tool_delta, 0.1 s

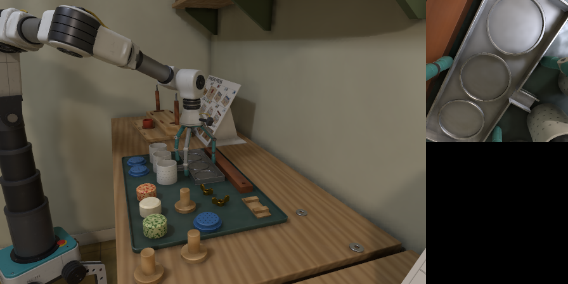R -69 406 956, 0 100 0, -95 0 -32, 143, tips 0 -77 199, 67 39 200, -67 39 200. Base. Camera 426, 0 32 95, 100 -1 0

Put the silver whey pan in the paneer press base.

R500500503500500500501t500499500i500500500m501500500 B500500500
